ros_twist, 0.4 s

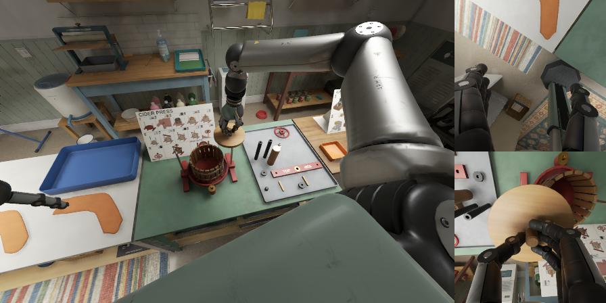R 591 -236 1101, 2 6 -100, 12 99 6, 15, tips 0 -14 144, 23 7 144, 0 18 148, -23 7 145. L 407 386 1217, -6 20 -98, 24 -95 -21, 126, tips 0 76 145, 23 -74 147, 0 -74 147, -23 -74 147. Base. Head -24 52. Camera 140 -12 1594, 55 -26 -79, -41 -91 2

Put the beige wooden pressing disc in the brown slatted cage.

right_twist: {linear: {x: 0.000, y: 0.000, z: 0.000}, angular: {x: 0.00, y: 0.00, z: 0.00}}
right_gripper: {position: 0.001}
right_thumb: {thumb_x: 0.000, thumb_y: 0.003, thumb_z: 0.000}
right_index: {index_x: 0.000, index_y: 0.000, index_z: 0.000}
right_middle: {middle_x: 0.000, middle_y: -0.002, middle_z: -0.002}
right_ring: {ring_x: 0.000, ring_y: 0.000, ring_z: 0.000}
left_twist: {linear: {x: 0.000, y: 0.000, z: 0.000}, angular: {x: 0.01, y: 0.00, z: 0.00}}
left_gripper: {position: 0.126}
left_thumb: {thumb_x: 0.000, thumb_y: 0.000, thumb_z: 0.000}
left_index: {index_x: 0.000, index_y: 0.000, index_z: 0.000}
left_middle: {middle_x: 0.000, middle_y: 0.000, middle_z: 0.000}
left_ring: {ring_x: 0.000, ring_y: 0.000, ring_z: 0.000}
cmd_vel: {linear: {x: 0.025, y: 0.090}, angular: {z: -0.088}}
head: {pan: 0.00, tilt: 0.00}
